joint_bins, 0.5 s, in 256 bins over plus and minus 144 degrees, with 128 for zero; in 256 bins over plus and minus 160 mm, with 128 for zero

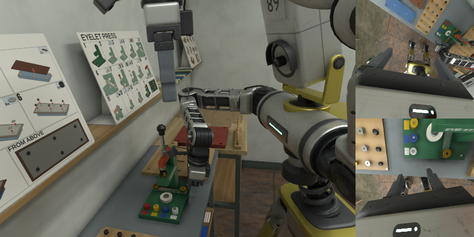R joints 89 34 -100 130 71 -84 100, 340 -91 924, 20 -1 -98, -5 -100 0, 60. L joints 161 18 -131 69 -28 109 -143, 376 147 1347, 0 0 -100, 0 -100 0, 110. Torso joints 425. Base. Camera 369 530 1429, -1 -94 -35, -100 4 -8

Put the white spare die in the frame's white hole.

done
